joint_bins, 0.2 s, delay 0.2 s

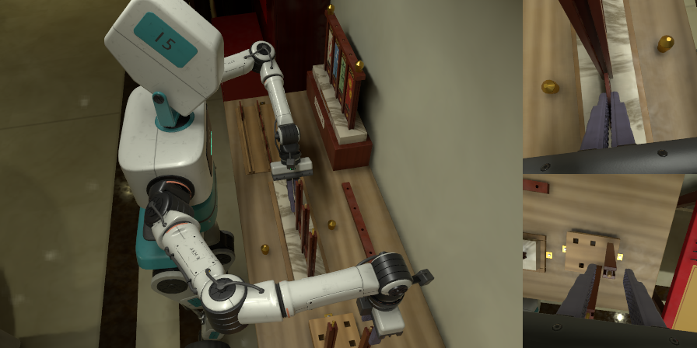R joints 122 63 -118 72 -77 95 2, 485 -500 1047, 0 0 -100, 6 -100 0, 43. L joints 86 33 -110 113 -100 45 -5, 383 4 840, 3 -43 -90, -100 -6 0, 5. Torso joints 374. Base. Camera 261 -856 2029, 1 65 -76, 99 -9 -6

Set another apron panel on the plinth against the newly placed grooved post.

123 129 127 130 127 122 129 85 127 127 128 127 127 128 129 0 128 128 128 128
